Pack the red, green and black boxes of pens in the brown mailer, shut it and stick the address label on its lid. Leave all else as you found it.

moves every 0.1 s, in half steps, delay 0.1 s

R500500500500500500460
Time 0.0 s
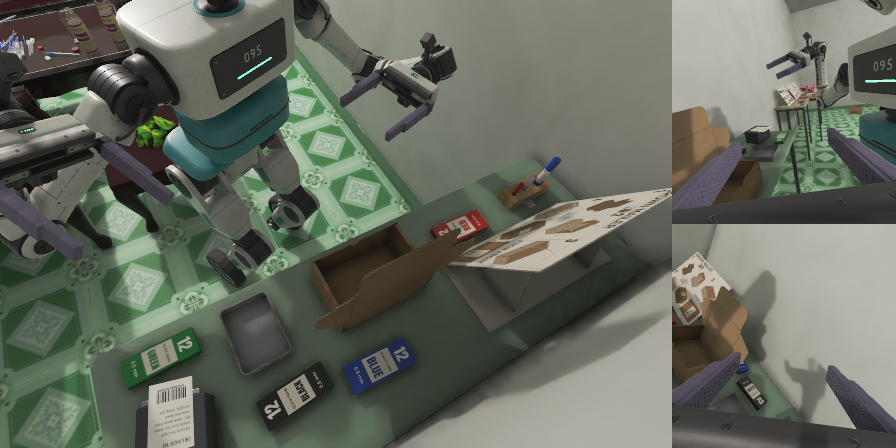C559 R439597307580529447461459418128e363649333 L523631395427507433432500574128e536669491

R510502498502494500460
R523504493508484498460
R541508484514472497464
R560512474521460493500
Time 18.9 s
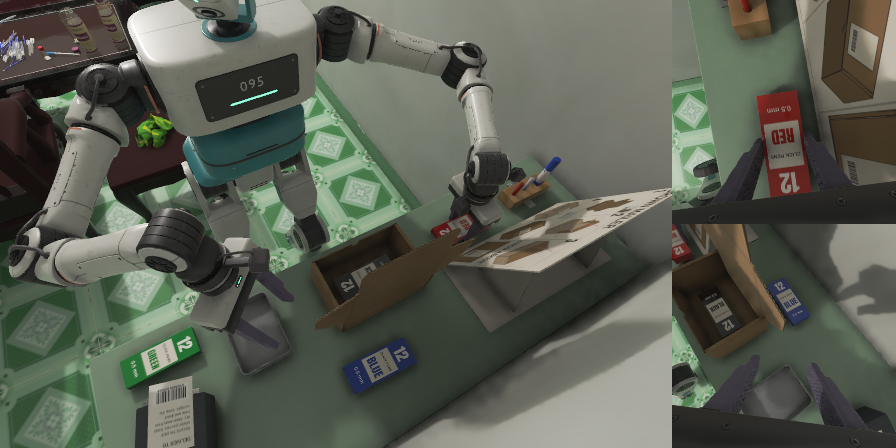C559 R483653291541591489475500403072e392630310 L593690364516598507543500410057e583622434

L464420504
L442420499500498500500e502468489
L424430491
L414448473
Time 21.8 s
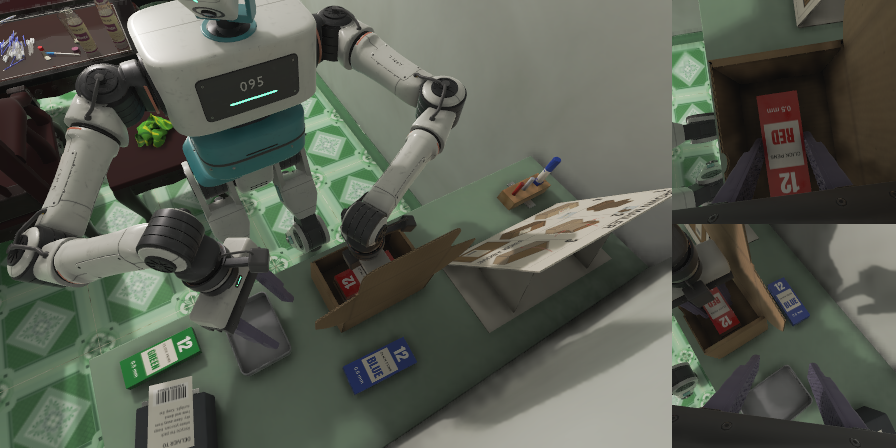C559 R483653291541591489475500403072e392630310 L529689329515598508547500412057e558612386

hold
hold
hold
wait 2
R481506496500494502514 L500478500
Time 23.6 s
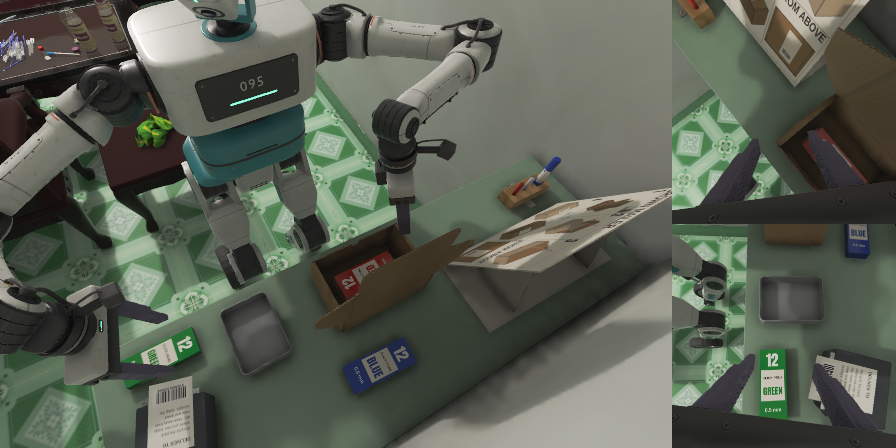C559 R427668284530595511536499407086e355628325 L548662353526596492489494401072e578600417

R449512492499484504500 L546480504497564488500e518500568
R474506496499492502500 L547480507497562488500e516498576
L546480512497562488500e513506581
L546480514497562488500
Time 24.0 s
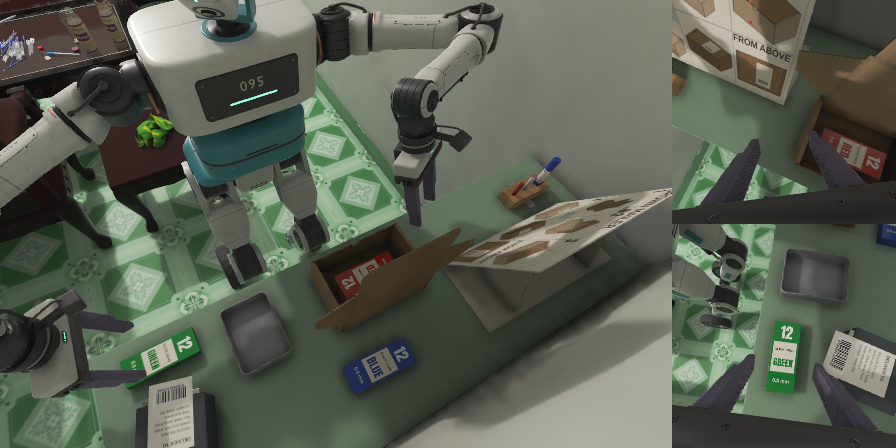C559 R415671282526595514548500412086e350626328 L559657355526593475439496421072e583600437

R500500500500500502500 L545482516498558490500
R500500500 L534486515498544492500
L523490511499530494500
L514494505499516496500
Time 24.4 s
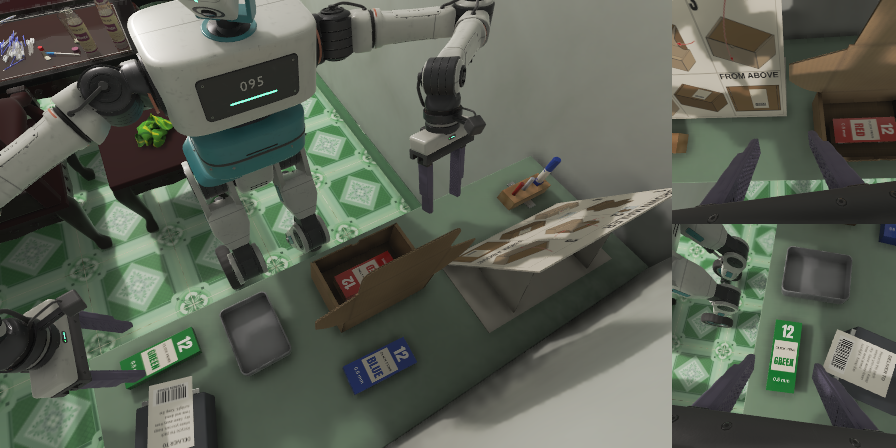C559 R415671282526596514548500412086e351626328 L567654358521591465415499447072e583603449

hold
hold
hold
R504516501
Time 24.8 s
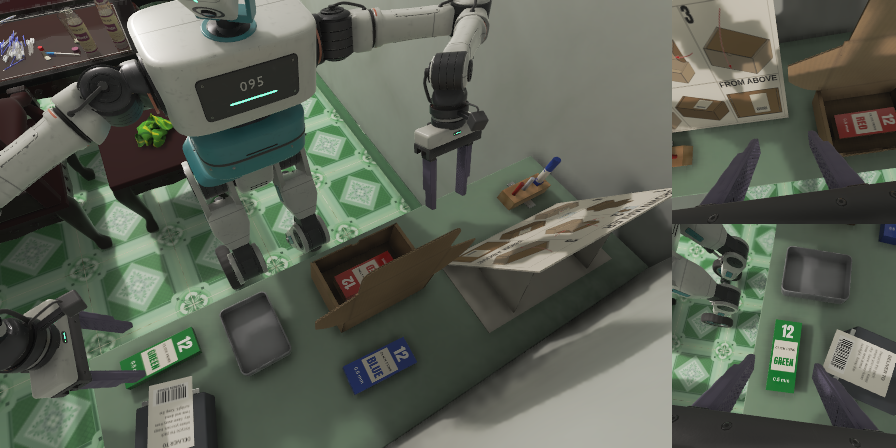C559 R415671282525596514548500412086e351626328 L569653358520591463412500453072e583604452

R507536503
R512558505
R516574507
R516576507
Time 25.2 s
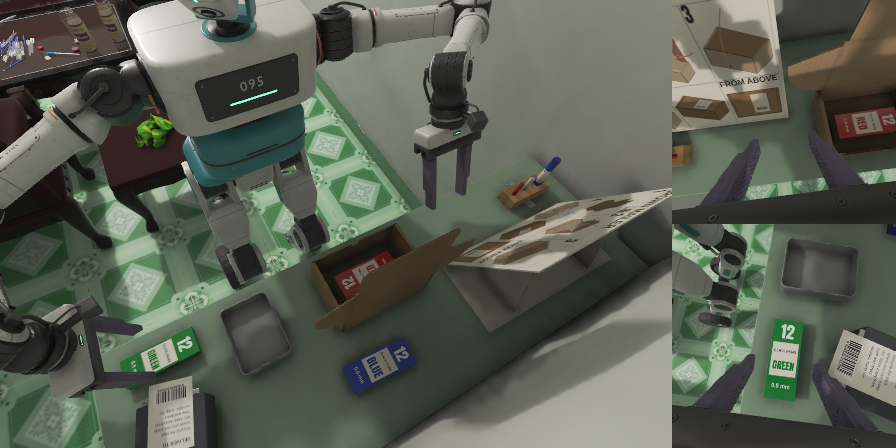C559 R417682283525596514548501412086e351629329 L569653358520591463412500453072e583604452

R514568505
R509552504
R507538503498498499500
R502520501
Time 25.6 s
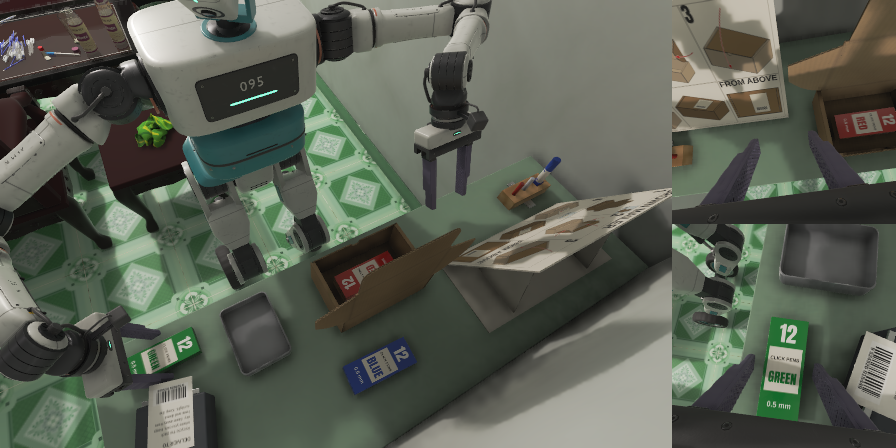C559 R420694284526596514548500412086e351632329 L569653358520591463412500453072e583604452

R500506502500500500500
hold
R500498500500500500468
hold
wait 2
